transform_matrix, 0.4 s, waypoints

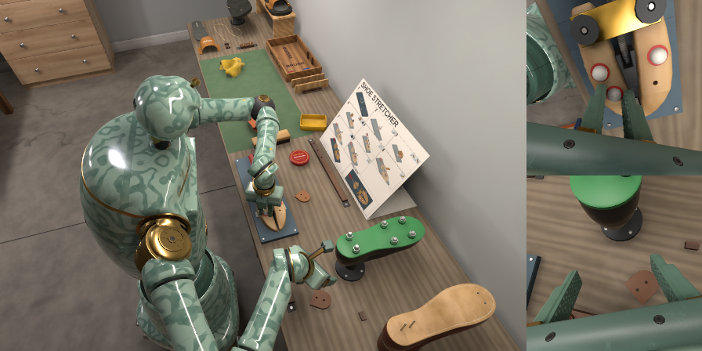R 474 -246 120, 50 29 -82, 50 -87 0, 84. L 361 9 59, 0 -1 -100, 92 -39 0, 20. Base. Camera 292 -664 1015, 7 66 -75, 99 -15 -4
right matrix: 0.706 0.499 0.502 0.474 0.408 -0.866 0.288 -0.246 0.579 0.002 -0.816 0.120; gripper: 0.084
left matrix: 0.388 0.922 -0.001 0.361 0.922 -0.388 -0.007 0.009 -0.007 0.002 -1.000 0.059; gripper: 0.020
base: 0.000 0.000 0.000

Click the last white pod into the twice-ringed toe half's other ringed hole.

left matrix: 0.429 0.903 0.014 0.366 0.903 -0.428 -0.030 0.013 -0.021 0.026 -0.999 0.104
